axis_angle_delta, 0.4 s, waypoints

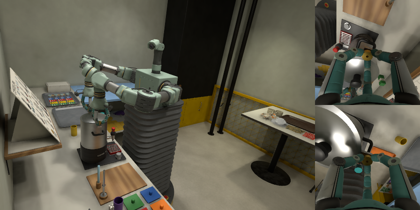R 466 -94 1063, 0 0 -100, -30 -95 0, 20, tips 0 -18 145, 15 9 145, -15 9 145. L 491 105 1062, 0 -1 -100, 72 69 0, 20, tips 0 18 146, 16 -9 145, -15 -9 146. Base. Camera 909 1035 1573, -63 -69 -35, -77 63 12

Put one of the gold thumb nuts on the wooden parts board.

right position: 0.0 0.0 0.5; rotation: 0.00 0.01 1.00 9.4; gripper: 0.5; thumb: 0.0 1.2 -0.6; index: -1.5 -0.9 -0.8; middle: 1.6 -1.0 -0.9
left position: 0.0 0.0 0.5; rotation: 0.00 0.00 1.00 9.4; gripper: 0.5; thumb: 0.0 -1.0 -0.4; index: -1.2 0.8 -0.6; middle: 1.3 0.7 -0.6
base: 0.0 0.0 0.0
